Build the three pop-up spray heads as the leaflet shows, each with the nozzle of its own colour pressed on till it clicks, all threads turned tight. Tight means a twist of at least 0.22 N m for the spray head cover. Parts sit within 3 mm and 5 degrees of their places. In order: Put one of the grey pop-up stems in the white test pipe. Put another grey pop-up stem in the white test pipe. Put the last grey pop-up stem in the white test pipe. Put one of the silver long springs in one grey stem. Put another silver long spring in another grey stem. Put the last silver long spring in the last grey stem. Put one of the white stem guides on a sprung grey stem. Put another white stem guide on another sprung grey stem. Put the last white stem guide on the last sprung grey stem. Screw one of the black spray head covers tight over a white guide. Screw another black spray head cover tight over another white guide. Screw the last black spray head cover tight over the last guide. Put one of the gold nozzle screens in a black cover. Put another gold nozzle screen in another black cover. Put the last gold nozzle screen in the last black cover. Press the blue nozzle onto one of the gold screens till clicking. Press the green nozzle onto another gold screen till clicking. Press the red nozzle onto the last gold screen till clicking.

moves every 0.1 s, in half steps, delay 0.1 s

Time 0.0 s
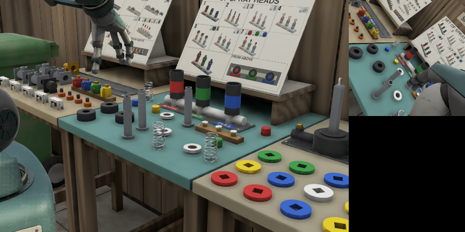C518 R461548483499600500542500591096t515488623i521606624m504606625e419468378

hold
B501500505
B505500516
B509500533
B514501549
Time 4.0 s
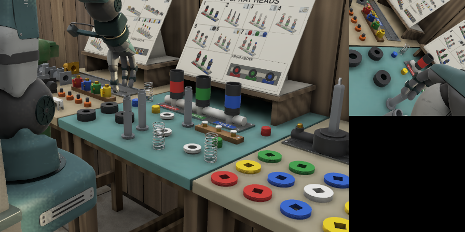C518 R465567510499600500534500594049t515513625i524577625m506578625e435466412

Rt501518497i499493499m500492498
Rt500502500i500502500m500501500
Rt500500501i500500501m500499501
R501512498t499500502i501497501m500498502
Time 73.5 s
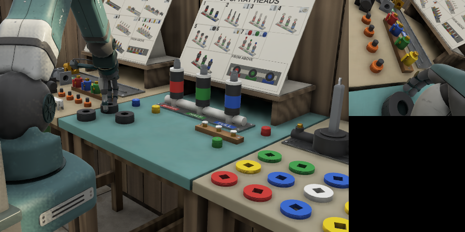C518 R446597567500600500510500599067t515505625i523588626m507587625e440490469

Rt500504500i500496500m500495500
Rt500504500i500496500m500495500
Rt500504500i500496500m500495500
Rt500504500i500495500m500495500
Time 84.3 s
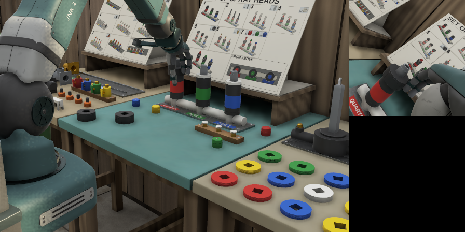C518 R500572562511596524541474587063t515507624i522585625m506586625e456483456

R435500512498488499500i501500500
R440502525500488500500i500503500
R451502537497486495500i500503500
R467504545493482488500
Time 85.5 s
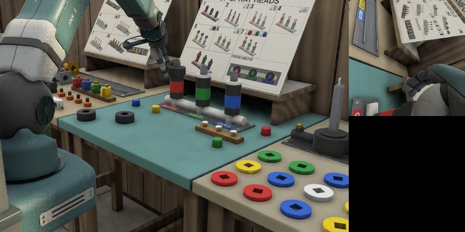C518 R491572579534593514495487599064t515507624i524586625m506587625e453489466

R524494510488476474500
R525496507490480477500
R522496502492484483500
R518498494495490488500
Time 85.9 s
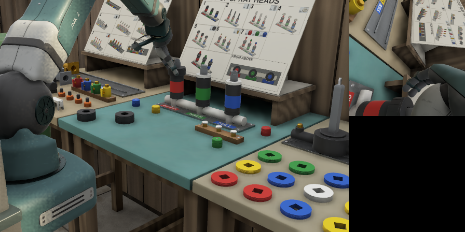C518 R496571581547587513478497597064t515507624i524586625m506586625e454492468

R510500492
R505500495
R502500499500500500500
hold
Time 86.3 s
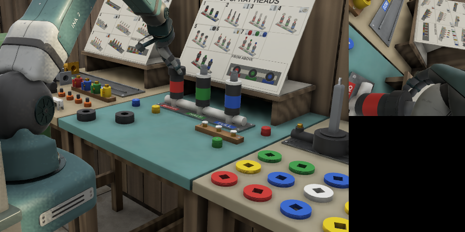C518 R498570580550586513475500597064t515507624i524586625m506586625e455492468

hold
Rt500505500i500494500m500495500
hold
Rm500495500
Rt500504500i500495500m500495500
Rt500504500i500495500m500495500
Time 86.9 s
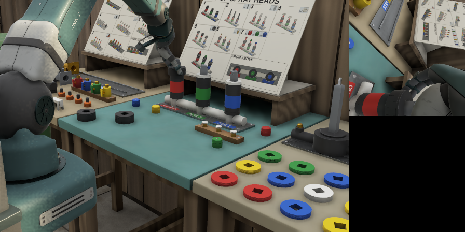C518 R498571580550586513475500597055t515511625i524580625m506582626e455492468

Rt500499500i501500500m500495500
Rt499500500i500499500m500499500
Rt500509499i500496500m500496499
Rt501518498i499491499m500493498
Rt502524496i499489499m500489497
R502498501499512512500i499489498
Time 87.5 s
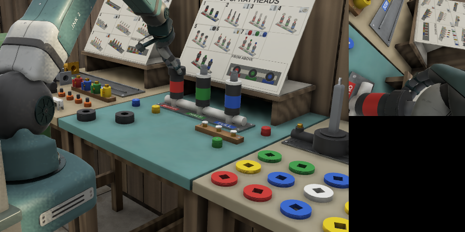C518 R498571580550586513475500597049t515514624i524578625m506578625e455492468

R505496503495532534500t501523496i499487498m500488497
R509496506494550548500t502523496
R511496505497556551500t504523496
R512496501502558546500t506524496
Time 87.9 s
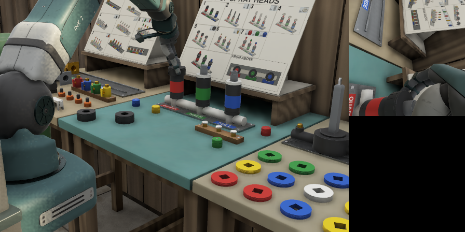C518 R498571580529596501499500600048t511514624i525576625m507577625e457495471

R513496499505558543500t509525496i498490499
R513498497510558540500t512525496
R516498494515558539500
R515498491516552533500t517524496m498487498
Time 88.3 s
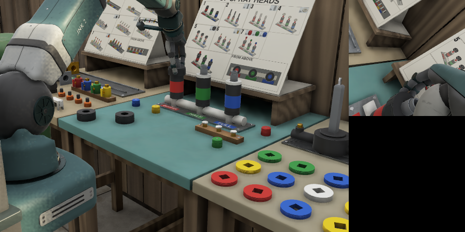C518 R498570581500600501538499593047t506515624i526575626m507578625e459498472

R512500493514542526500t519524496i496490498
R508500494511532520500t521523496
R508502494512528518500
R508502494510524515500
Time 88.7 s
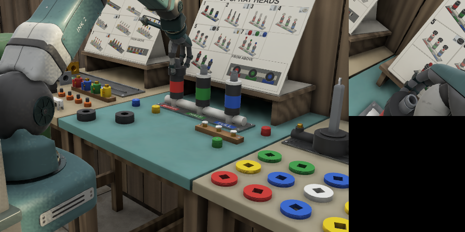C518 R499570580485598512560500580046t504516623i525576626m507578625e459496470

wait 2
Ri497488497m498486496
hold
Rt513511500i498494499m499493499
R507504496t501500500i500500501m501500500
Rt500498500i500502500m501502500
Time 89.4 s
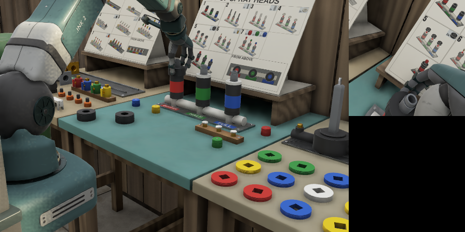C518 R499570580481597516566500575046t502517623i525576626m506579626e459495469

Rt501496500i500504500m500504500
R507492496t505490501i500511499m500509500
R507470498t510483501i499518499m499516500
R499442496t510488501i499513499m500510499
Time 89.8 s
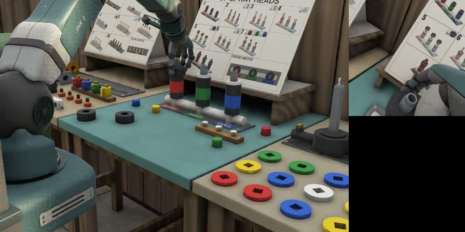C518 R499570580481597517567500575055t503512623i525581626m507584626e459495469

R486422492499496498500t508494501i499505500m500504500
R461432482497490495500t505500500
R432470468496482493500m500499500
R411508460496476493500t502501500i500499500
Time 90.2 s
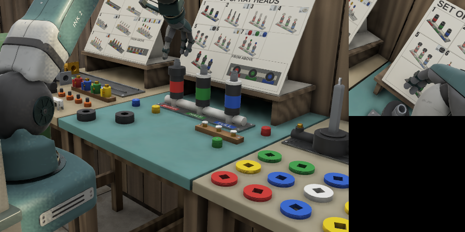C518 R496557578482597516564500576078t513500624i524593626m507593626e457490465

R403528458494474490500
R406540457494474490500
R408546457494474492500
R407548459496474493500
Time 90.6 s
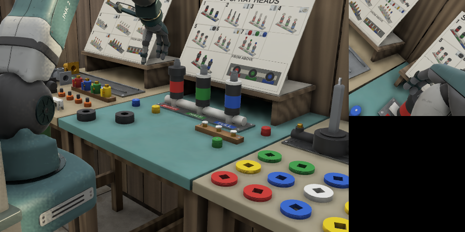C518 R478561569486599510550498587076t515501624i524592626m507593625e449482458

R409550462496474491500
R409552460496472491500
R409554460496472493500
R411554462496474493500
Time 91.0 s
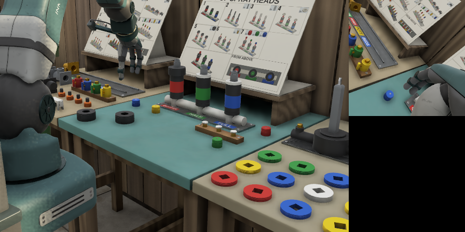C518 R460572561491599505533498595076t515501624i524592626m507593625e443478454

R413556463496472493500
R415558463496472493500
R417558464498474493500
R428552467500478494500
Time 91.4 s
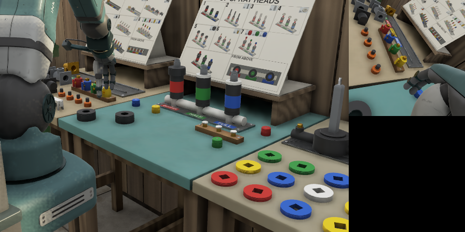C518 R443583553497600501513499599076t515501624i524592626m507593625e438478453

R448542476499482496500
R470526488499490498500
R485512496
R494502498
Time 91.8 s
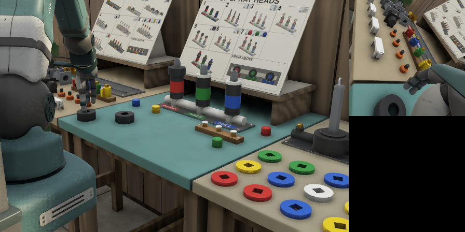C518 R432592548500600500501500600076t515501624i524592626m507593625e435479455

hold
hold
R500512500t500506500i500496500m500495500
R501526498
R501532498i500496500m500495500
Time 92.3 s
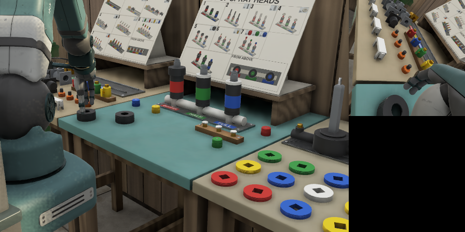C518 R431593548500600500501500600075t515502624i524591626m507592625e434479456

R500526500t500505500i500496500m500495500
R500514500t500505500i500496500m500495500
Rt500505500i500496500m500495500
Rt500505500i500496500m500495500
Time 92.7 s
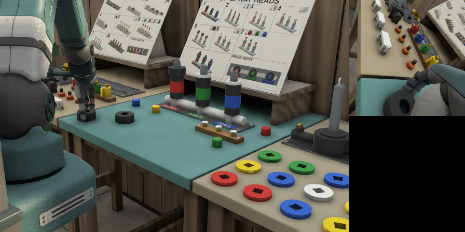C518 R431598548500600500501500600061t515509624i524586626m507585625e434481459

Rt500504500i500495500m500495500
Rt500504500i500495500m500495500
Rt500504500i500495500m500495500
Rt500499500i500495500m500500499
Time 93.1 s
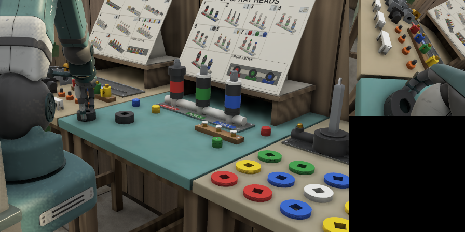C518 R431598548500600500501500600052t515513624i524580626m506580626e434481459

Rt500501500i500499500m500499500
Rt500509499i500497499m500496499
R502498501t501518498i499494499m500492499
R514484502500502500500t502521497i499491499m500490498
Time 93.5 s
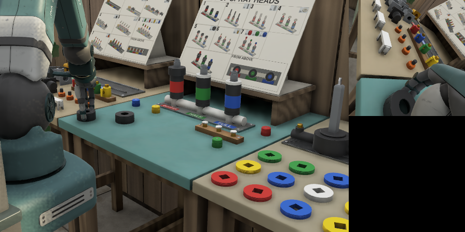C518 R431598548500600500501500600050t515514624i524579625m506579625e434481459

R530468504500506500500
R556454508500512500500t501520497i499489499m500489498
R579448513500516500500
R593444514500518500500
